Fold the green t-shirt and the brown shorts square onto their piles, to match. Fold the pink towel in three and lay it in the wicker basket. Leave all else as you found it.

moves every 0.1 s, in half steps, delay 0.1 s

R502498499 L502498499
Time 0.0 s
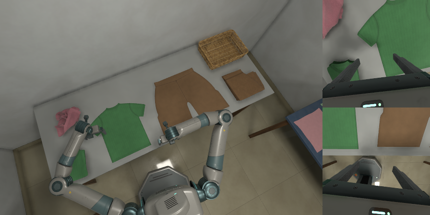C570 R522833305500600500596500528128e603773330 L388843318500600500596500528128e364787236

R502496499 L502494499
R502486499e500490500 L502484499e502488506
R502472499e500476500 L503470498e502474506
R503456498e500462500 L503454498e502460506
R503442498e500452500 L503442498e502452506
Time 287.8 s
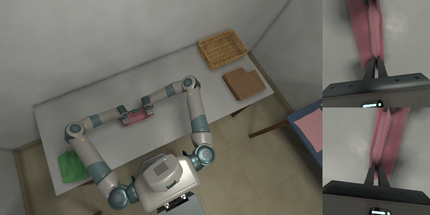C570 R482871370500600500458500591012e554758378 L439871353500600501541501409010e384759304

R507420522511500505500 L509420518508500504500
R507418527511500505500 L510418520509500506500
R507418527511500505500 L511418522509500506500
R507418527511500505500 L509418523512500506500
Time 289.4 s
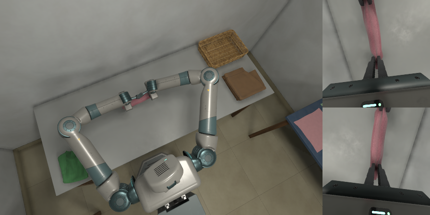C570 R487821392489597523460475588012e574726374 L445821372489597523540526412010e391727304

hold
hold
hold
hold
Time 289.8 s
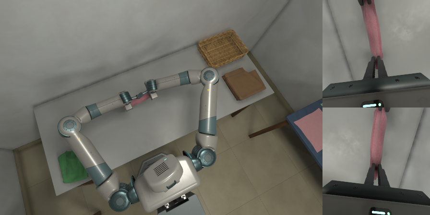C570 R487821393489597524460474588012e574726374 L445821372489597524540526412010e392726304

R499498496
L498498497
hold
hold
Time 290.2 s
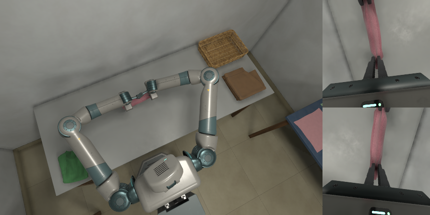C570 R487821393489597524460474588012e574726374 L445821372489597523540526412010e391727304

hold
hold
hold
hold
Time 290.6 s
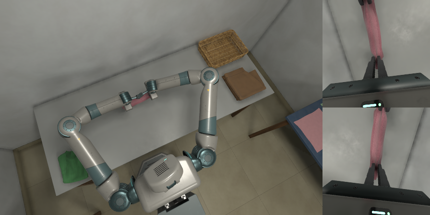C570 R487821392489597524460474588012e574726374 L445821372489597523540526412010e391726304

hold
B500499500
B501494500
B502488499
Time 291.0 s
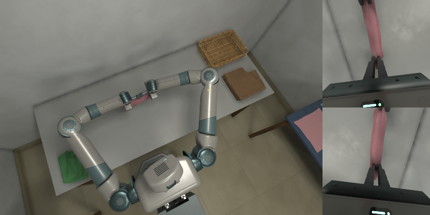C570 R487821393489597524460474588012e575726374 L445821372489597524540526412010e392726304

B503481499
L506500501 B504476498
R506500501 B505470498
B506464498
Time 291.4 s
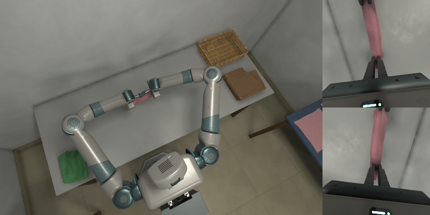C570 R494821397490597524461474588012e583726379 L452821377489597524539526412010e401727310

B507459498
B507455497
B508450496
B508445496
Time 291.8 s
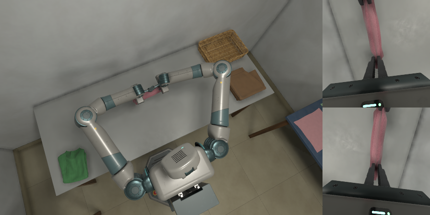C570 R511821407490597524461474588012e601726389 L468821388489597524539526412010e417727322

B509441496
B510438496
B510435496
B510432496
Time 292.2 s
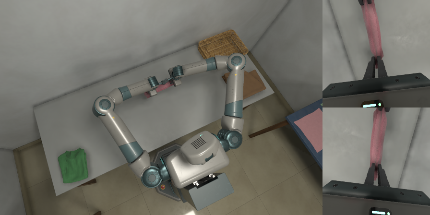C570 R534821421490597524462474589012e624726403 L492821402489597524538526411010e440727337

B511430495
B512428495
B512426495
B512425495
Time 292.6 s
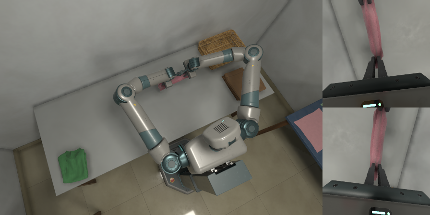C570 R562821438490597524464474589012e653726418 L520821419490597524537526411010e468727355

B512424495
B511424495
B511425495
B511427495
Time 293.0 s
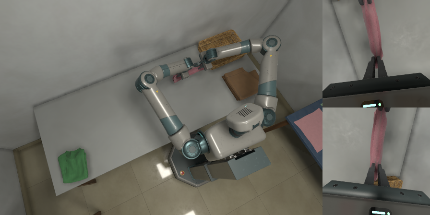C570 R593821455491597524465474590012e683726433 L550821437490597524535526410010e497727373

B512428495
B511429496
B511431496
B510434496
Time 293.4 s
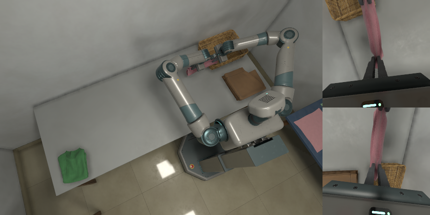C570 R618821468491597524466474590012e704726444 L575821451490597524534526410010e517727386

B510438496
B509442496
B509445496
B508449497
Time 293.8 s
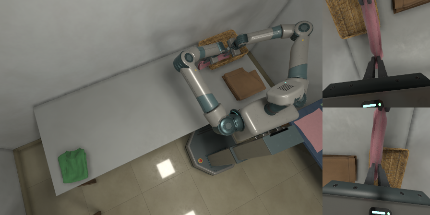C570 R644821482491597525467474591012e729726457 L600821465490597524533526409010e542727401

B507454497
B506460497
B506465497
B505470498
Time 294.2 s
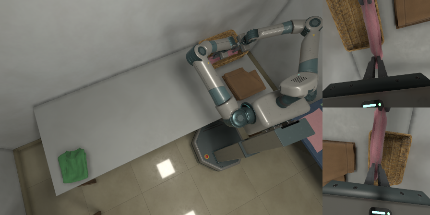C570 R663821492491597525468474591012e748726466 L619821475490597524532526409010e560727411

B504475499
B503481499
B502487499
B501493499
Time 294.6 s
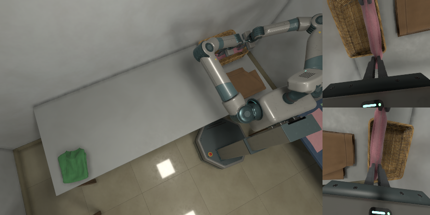C570 R673821497491597525468474591012e758726471 L630821481491597524532526409010e570727417

hold
hold
hold
hold
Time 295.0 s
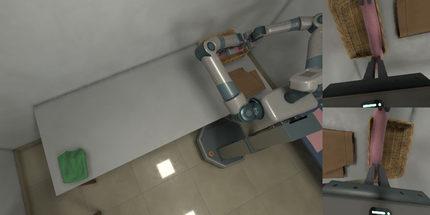C570 R675821498492597525468474591012e760726471 L631821481491597525532526409010e572727418

hold
R503504535503496500500 L504504532503498500500
R505510571504494502500 L507510567504494502500
R505516601504490502500 L509516593506490501500
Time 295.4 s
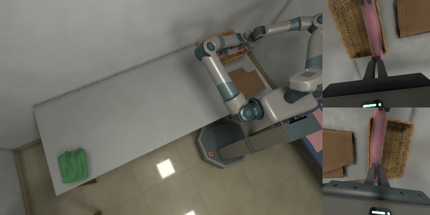C570 R675821500491596525467473591012e760728472 L631821484491596525532527409010e574728420

R506520610505490504500e495538511 L511518603507490502500
R507518611507490502500e490534510 L511518603507490502500
R507520607508490504500e485536511 L512520601508492501500
R501534599510494503500 L506536592508494501500
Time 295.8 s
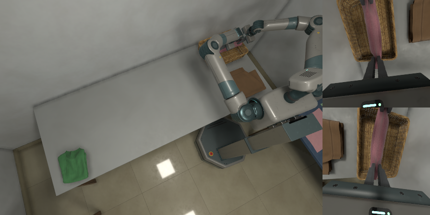C570 R676825517489596526463472589012e760732473 L633824499488596526537528411010e582733426

R495554591 L498554586510496503500e562560537
R491570586508498501500 L493570582510498503500
R489578580507500502500 L490576577
R491578559507500502500 L493578558507500502500
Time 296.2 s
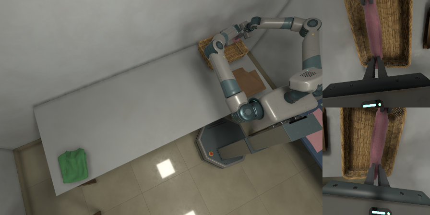C570 R676832534487595529461468587012e756740475 L634833515487595529539532413010e592742432

R493574535 L495574534
R496570515 L497570517
R498566507e474548505 L496564508
R497546502e475532503 L498546504
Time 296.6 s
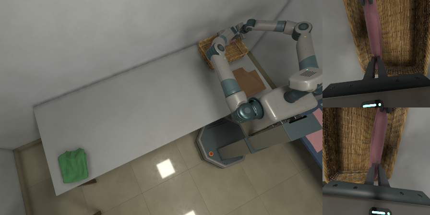C570 R675846542486594531461466586012e751750477 L633846523486594531539534414010e598754434

hold
L499506498
hold
hold
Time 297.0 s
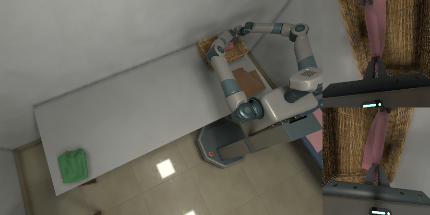C570 R675852543486594531461466586012e749754477 L633852524486594531538534414010e599758435

hold
R499498498
hold
hold
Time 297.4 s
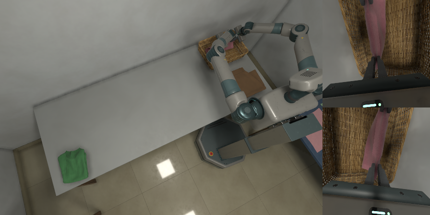C570 R675852543486594531461466586012e749754477 L633852524486594531538534414010e599758435

hold
hold
R499488496 L501486494498498497500
R501482494 L500476493495498496500
R501476494 L501466492491500494500
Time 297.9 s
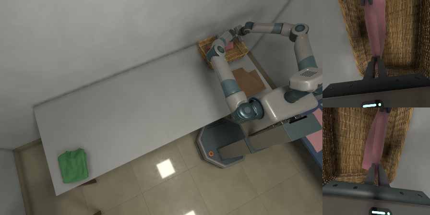C570 R675851543486594531461466586012e749753477 L633851524486595530539533414010e599757435

R501476494 L503466490489500495500
R501480494 L503472488489500495500
R501486494 L505484486489500495500
R501490492 L505492484489500495500
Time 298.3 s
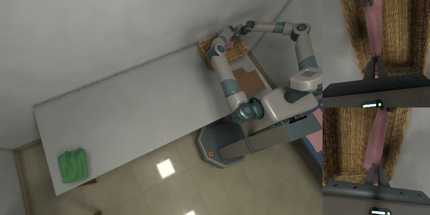C570 R675848542486594531461466586012e750751477 L633846522489597524540526412010e600756435

R501492492 L507496482488500494500
R501492492 L504496482489500495500
R501492492 L505494484491500494500
L502496486492500496500
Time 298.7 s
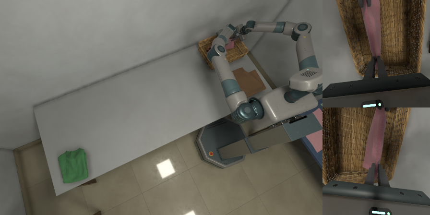C570 R675848542486594531461466586012e751751477 L635846520491598518540520411009e600757435

hold
hold
hold
hold
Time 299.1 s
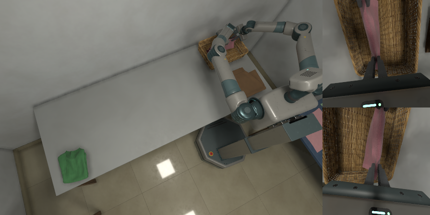C570 R676847541486594531461466586012e751750477 L635846519493599515541517410009e601757435

hold
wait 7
R501478492496500498500 L499484496e507492502
R503458488493500498500 L501472494
R505442484491500494500 L500462493
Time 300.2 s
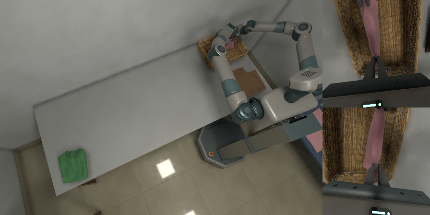C570 R676846541486594530461467586012e752750477 L635845519493599516541517410009e601757435

R506440481491500494500e492470499 L501460492
R506454478491500494500 L502470489
R509472476492500496500 L504482485
R511486472492500496500 L507490482
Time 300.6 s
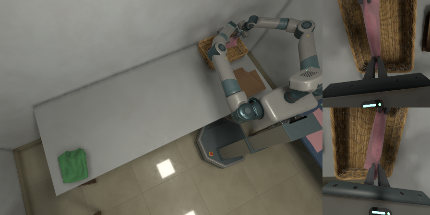C570 R677837538489596525460473588012e752745476 L635839518493599516541517410009e600752435

R513492471492500496500 L507494482
R513490471492500496500 L506492481
R511490472493500498500 L506494481
R507492480 L504494485
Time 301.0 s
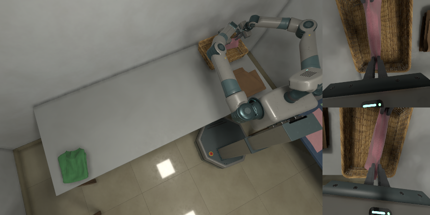C570 R679836533491597520460478589012e754743476 L637839516493599516541517410009e597750434

R502494486496500498500
hold
L498498497
hold
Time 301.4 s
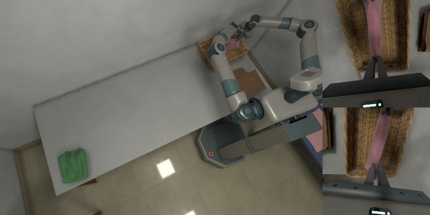C570 R680835532492598519460480589012e755743476 L637838515493599515541517410009e597750434

hold
hold
hold
hold
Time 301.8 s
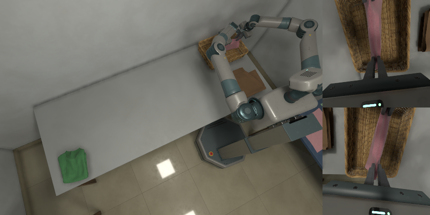C570 R680835532492598519460480589012e754743476 L637838515493599515541517410009e597750434

R499498498
hold
hold
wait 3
R498508501 L503506488
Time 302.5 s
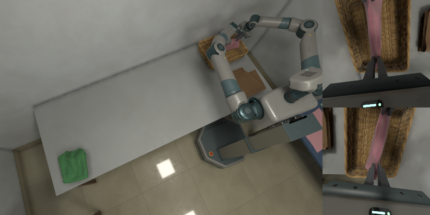C570 R680835532492598519460480589012e754743476 L637838515493599515541517410009e597750434

R495518506 L506516481
R493528510 L508526474
R491530512501500502500 L508528474
R493538508e476524505 L507536480
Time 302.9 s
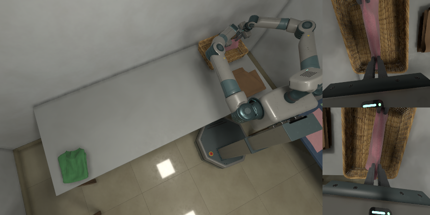C570 R679839534492598518460480589012e753745476 L638841512493599516541517410009e596751434

R496544505e481530504 L503542488
R500550500e479536505 L501548494
R498552501e481540504 L498548497e514532505
R496548505503500500500 L495544504501500502500
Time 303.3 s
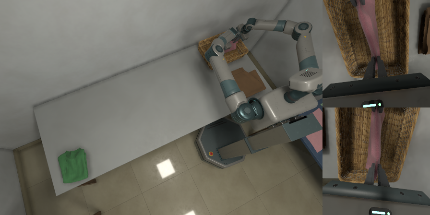C570 R678847535491598519460479589012e751749477 L639849511493599515541517410009e596755434

R493546510 L493540510503500500500
R491542514506500501500 L491536514504500502500
R490540517 L489536515
R489540518506500501500 L489536515504500502500
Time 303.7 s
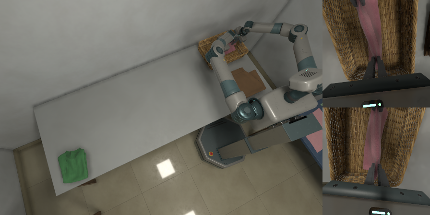C570 R677855537491598520460478589012e748755477 L638856513492598517540518410009e598759435

R490538517 L489534515
R493528510 L493524510503500500500
hold
hold
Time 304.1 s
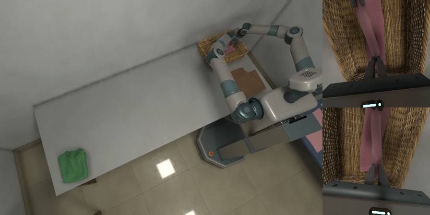C570 R676862540490597522460476588012e744761477 L636862516492598518540520411009e601765435

hold
hold
hold
R507498482 L501498492
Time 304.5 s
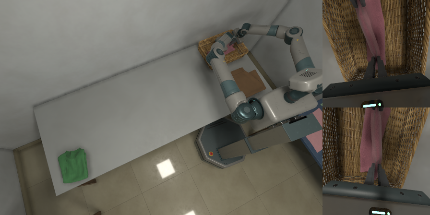C570 R676862540490597522460476588012e744761477 L636862516492598518540520411009e600765435

R514500468e513490501 L504500485
R520500456497500500500 L506498481
R520500453 L509498478
R518506454496500498500 L509504476
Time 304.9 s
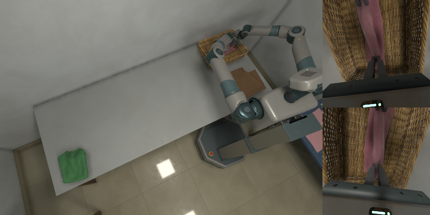C570 R679862535490597521460477589012e749758477 L637862514491598519540520411009e599764435

R518512457496500498500 L510512473
R518518457 L510518470
R516520458496500498500 L510520470
R513520463496500498500 L508518474
